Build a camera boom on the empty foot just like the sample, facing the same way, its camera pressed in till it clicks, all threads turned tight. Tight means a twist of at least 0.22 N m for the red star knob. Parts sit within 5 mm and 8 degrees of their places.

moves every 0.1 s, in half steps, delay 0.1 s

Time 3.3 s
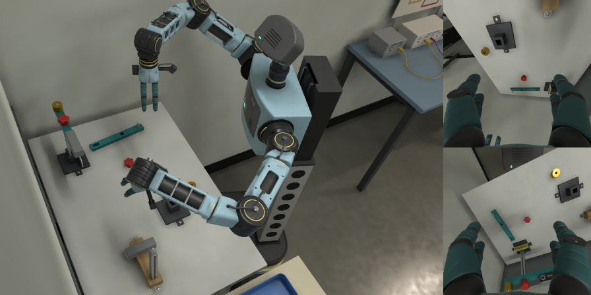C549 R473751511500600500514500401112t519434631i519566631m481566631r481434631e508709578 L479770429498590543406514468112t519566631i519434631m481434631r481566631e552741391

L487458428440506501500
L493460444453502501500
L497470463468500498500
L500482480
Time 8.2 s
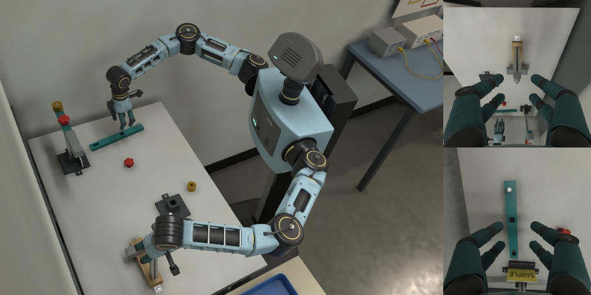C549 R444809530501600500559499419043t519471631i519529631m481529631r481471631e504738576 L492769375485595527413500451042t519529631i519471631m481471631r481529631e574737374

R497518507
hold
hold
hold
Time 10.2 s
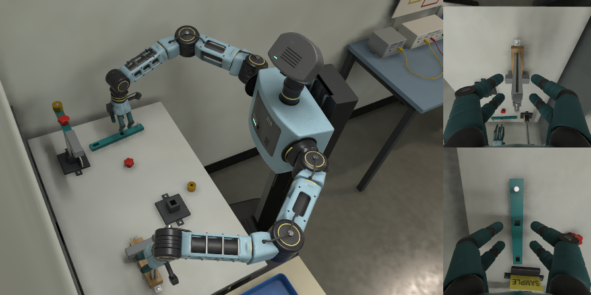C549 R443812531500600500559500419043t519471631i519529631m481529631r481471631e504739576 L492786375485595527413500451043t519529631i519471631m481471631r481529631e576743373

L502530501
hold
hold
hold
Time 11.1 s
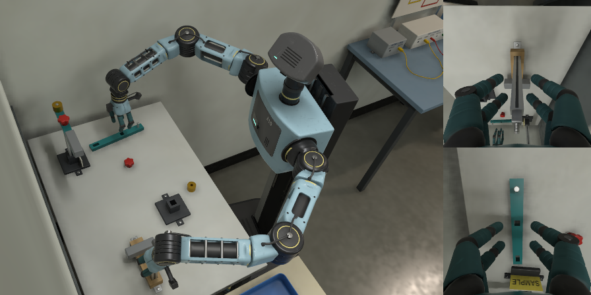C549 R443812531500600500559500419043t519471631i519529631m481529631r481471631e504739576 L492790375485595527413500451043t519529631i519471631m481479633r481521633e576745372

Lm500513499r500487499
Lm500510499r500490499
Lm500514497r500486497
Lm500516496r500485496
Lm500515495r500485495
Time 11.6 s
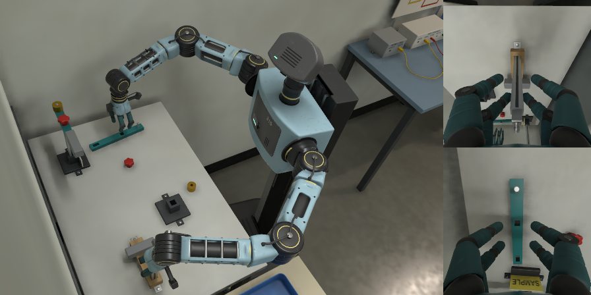C549 R443812531500600500559500419043t519471631i519529631m481529631r481471631e504739576 L492790375485595527413500451043t519529631i519471631m481485634r481516634e576745372

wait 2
L504474502
L504444502
L503404508
L506382525
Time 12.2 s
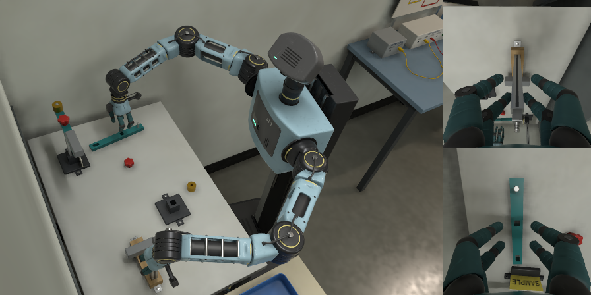C549 R443812531500600500559500419043t519471631i519529631m481529631r481471631e504739576 L493783375485595527413500451043t519529631i519471631m481485634r481516634e576742373

L512394565
L521422608
L526452640500500500500
L530472655
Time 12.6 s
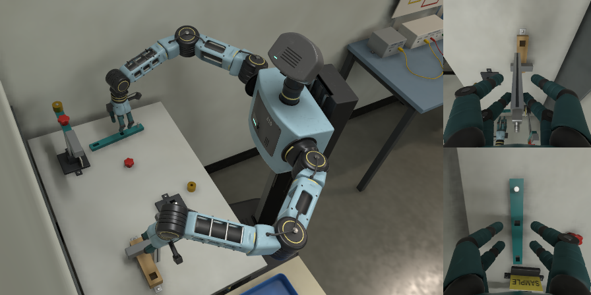C549 R443812531500600500559500419043t519471631i519529631m481529631r481471631e504739576 L494769386485595526413500451043t519529631i519471631m481485634r481516634e576738373

L530484661e497490503
L532492662
L532498662
L531504659503500499500
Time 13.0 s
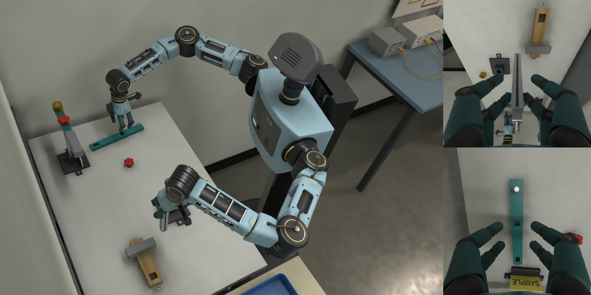C549 R443812531500600500559500419043t519471631i519529631m481529631r481471631e504739576 L498767412484595526413499450043t519529631i519471631m481485634r481516634e577737373

L529510648
L525514628
L520518600
L516522571
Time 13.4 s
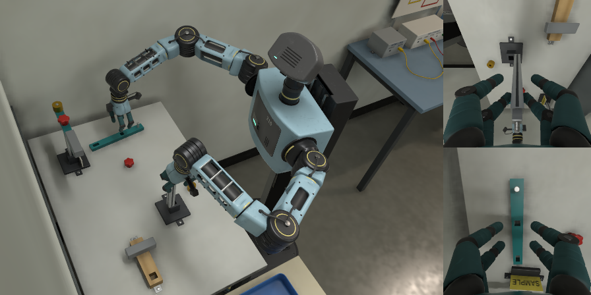C549 R443812531500600500559500419043t519471631i519529631m481529631r481471631e504739576 L503769437484595526413499450043t519529631i519471631m481485634r481516634e569736377

L510516540
L507510519
L504502506
hold
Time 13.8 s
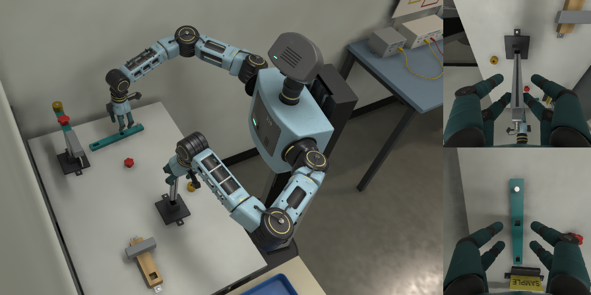C549 R443812531500600500559500419043t519471631i519529631m481529631r481471631e504739576 L504771442485595526413500450043t519529631i519471631m481485634r481516634e568736378

hold
L503512499502500501500
L503524499
L503530499
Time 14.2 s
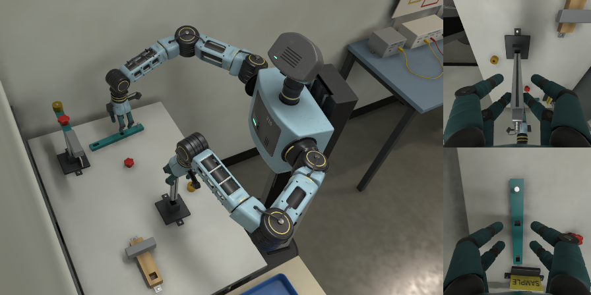C549 R443812531500600500559500419043t519471631i519529631m481529631r481471631e504739576 L504773442485595527413500450043t519529631i519471631m481485634r481516634e568737377

L503528499502502501500
L503526499
L503524499
L503526499
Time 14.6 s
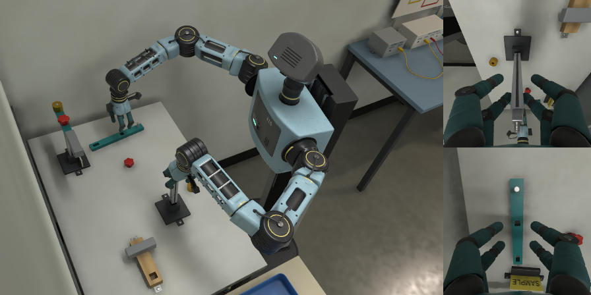C549 R443812531500600500559500419043t519471631i519529631m481529631r481471631e504739576 L504777442485595528413500451043t519529631i519471631m481485634r481516634e568739377

L504530500
L504538500
L503548499
L501548498
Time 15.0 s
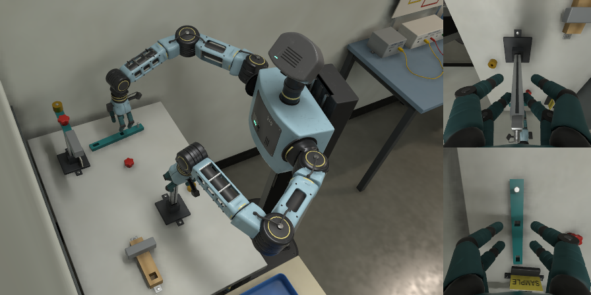C549 R444812531500600500559500419043t519471631i519529631m481529631r481471631e504739576 L504782442484595528413500451043t519529631i519471631m481485634r481516634e569741376

L502542501
L502528501
hold
hold
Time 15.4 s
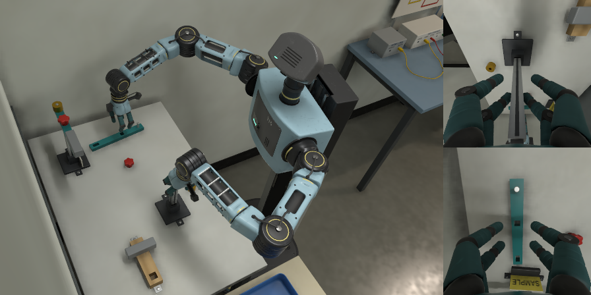C549 R443812531500600500559500419043t519471631i519529631m481529631r481471631e504739576 L504787442484595528413500451043t519529631i519471631m481485634r481516634e569744376

hold
hold
L502480501
L502458501
L502432501
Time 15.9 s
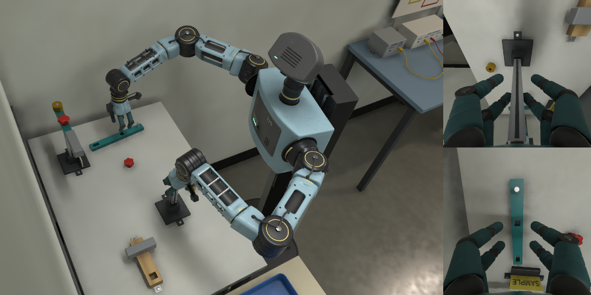C549 R443812531500600500559500419043t519471631i519529631m481529631r481471631e504739576 L503785442484595528413500451043t519529631i519471631m481485634r481516634e569743376

L504418500
L504424502
L504438502498500499500
L502462501
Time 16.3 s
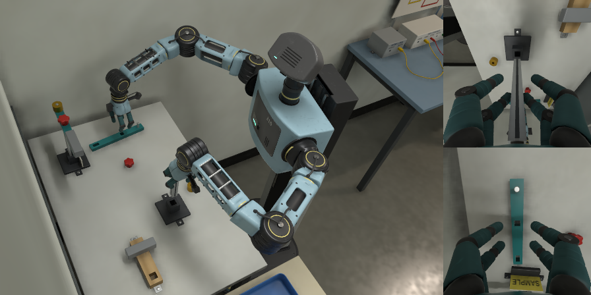C549 R443812531500600500559500419043t519471631i519529631m481529631r481471631e504739576 L504775442484595528413500451043t519529631i519471631m481485634r481516634e568739377

L502480501
hold
hold
hold
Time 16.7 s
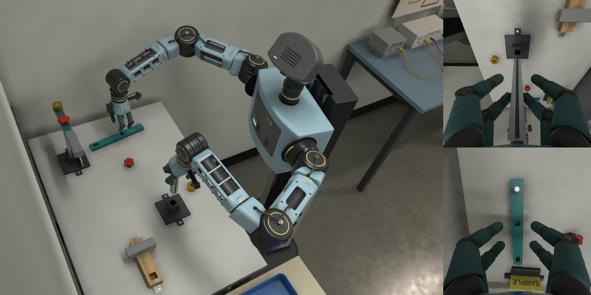C549 R443812531500600500559500419043t519471631i519529631m481529631r481471631e504739576 L504771442485595527413500451043t519529631i519471631m481485634r481516634e567737378

hold
hold
L503498499
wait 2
L503518499e503502497
L501540498498498499500
L501558498
L502566501496498498500
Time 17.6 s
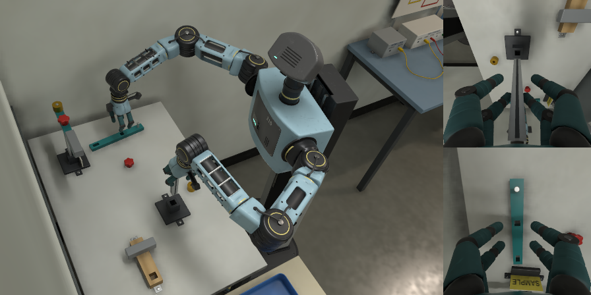C549 R443812531500600500559500419043t519471631i519529631m481529631r481471631e504739576 L504774442485595527413500451043t519529631i519471631m481485634r481516634e568738377

L502560501
L502550501
L502536501
L503528499
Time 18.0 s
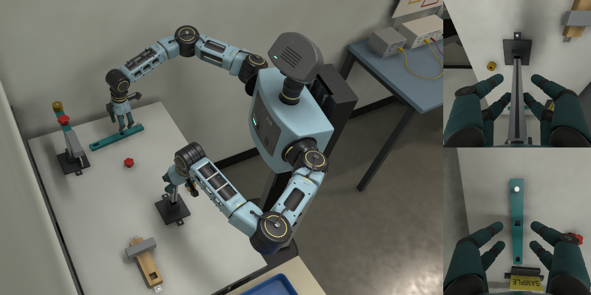C549 R443812531500600500559500419043t519471631i519529631m481529631r481471631e504739576 L503785442486596525413500450043t519529631i519471631m481485634r481516634e568742377

L503524499
L503520499
hold
hold
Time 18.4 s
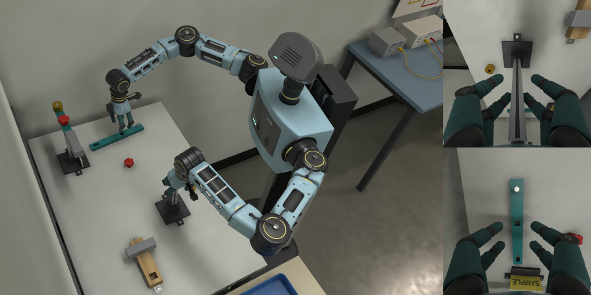C549 R443812531500600500559500419043t519471631i519529631m481529631r481471631e504739576 L503789442486596525413500450043t519529631i519471631m481485634r481516634e568743377

hold
L504500502
hold
hold
L503518499
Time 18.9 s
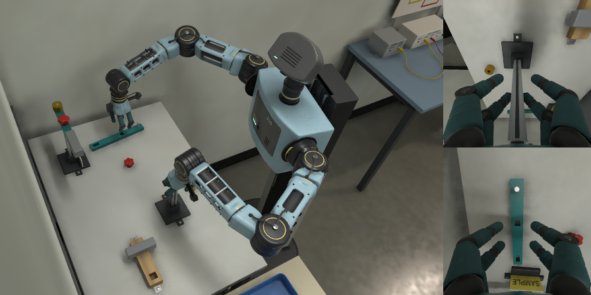C549 R443812531500600500559500419043t519471631i519529631m481529631r481471631e504739576 L503789442486596525413500450043t519529631i519471631m481485634r481516634e568743377

L503536499
L503544499
L503538499
L503526499
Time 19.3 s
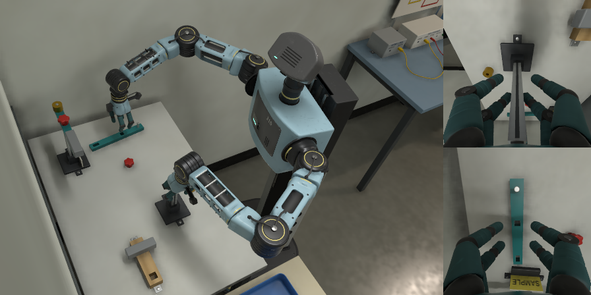C549 R443812531500600500559500419043t519471631i519529631m481529631r481471631e504739576 L503796442486596525413500450043t519529631i519471631m481485634r481516634e568746377

hold
hold
hold
hold
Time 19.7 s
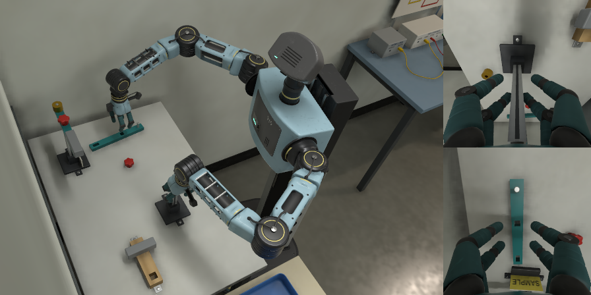C549 R443812531500600500559500419043t519471631i519529631m481529631r481471631e504739576 L503797442485596525413500450043t519529631i519471631m481485634r481516634e568747377

R501510498 Lm500511496r500489496
R501522498 L503500499m500504499r500496499
R499536497500498500500 L503496499t500501500i500499500m500499500r500501500
R499544497 L503490499t500504500i500496500m500497500r500503500
R501548498 L503468499t500506500i500494500m500495499r500505499
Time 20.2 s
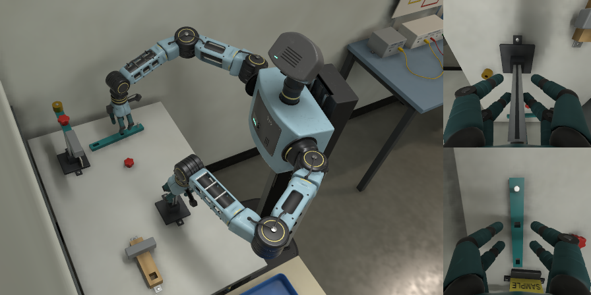C549 R443816531500600500560500420043t519471631i519529631m481529631r481471631e503741574 L503797442485596525413500450044t519530631i519470631m481483634r481517634e568746377

R503550499 L502440501t500504500i500496500m500484497r500515497
R504546502 L502406501t500499500i500501500m500486498
R502540501 L501384498498498499500t500495500i500504500m500491498r500509498e490452507
R502532501 L491380485500490496500m500498499r500502499e489444510
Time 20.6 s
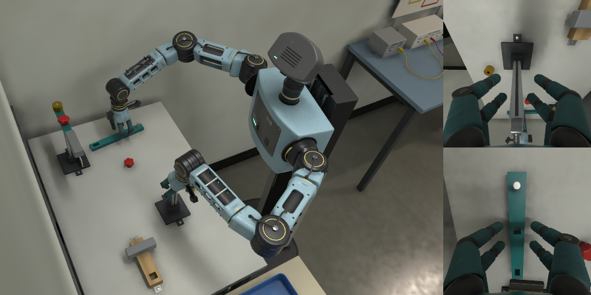C549 R443824531500600500560500420043t519471631i519529631m481529631r481471631e502744573 L503789442485596525413500450052t519534631i519467631m481472632r481528632e568744377

R503524499 L480392467500476491500e488450512
R502514501 L460428433499452484500m500501500
L442466405497430479500r500499500
L429504386495410473500
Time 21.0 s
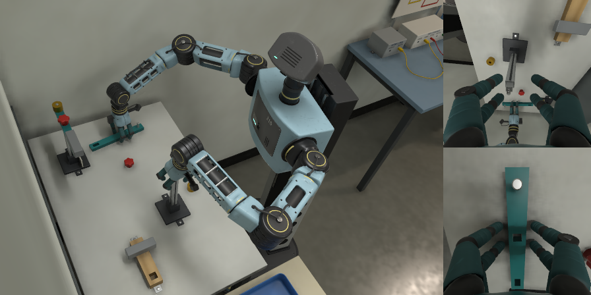C549 R443829531500600500560500420043t519471631i519529631m481529631r481471631e502746572 L499770435487597522423504436044t519530631i519470631m481470631r481530631e566735379

R503500499 L425532380493398473500
L428558383492388474500
L434578390488384477500
L443598404488386479500
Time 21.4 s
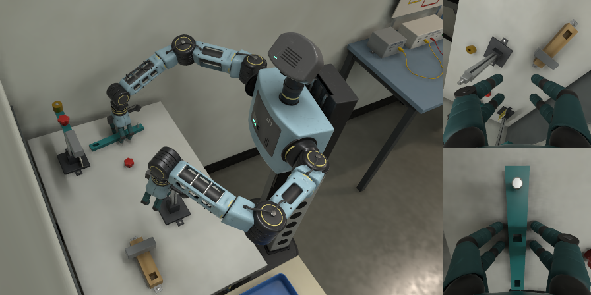C549 R443829531500600500560500420043t519471631i519529631m481529631r481471631e502746572 L487776416493599514471511405044t519530631i519470631m481470631r481530631e561735383

L453610419486392483500
L466614440486408487500
L479608460486424492500
L488592477489444495500
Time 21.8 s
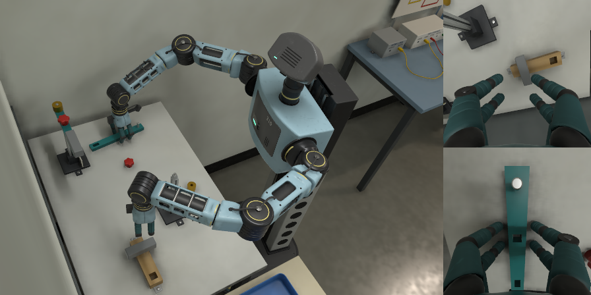C549 R443829531500600500560500420043t519471631i519529631m481529631r481471631e502746572 L479793403499600505529505405044t519530631i519470631m481470631r481530631e555741387

L496572489492462498500
L500546496494478499500
L503524499
Rr500499500 L503508499
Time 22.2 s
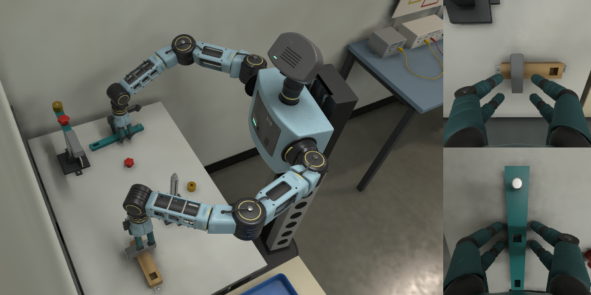C549 R443829531500600500560500420043t519471631i519529631m481529631r481471631e502746572 L478804401501600500549500413044t519530631i519470631m481470631r481530631e553744389

Rr500499499
hold
hold
Rt500512500i500488500m500488500r500512500
Rr500511501
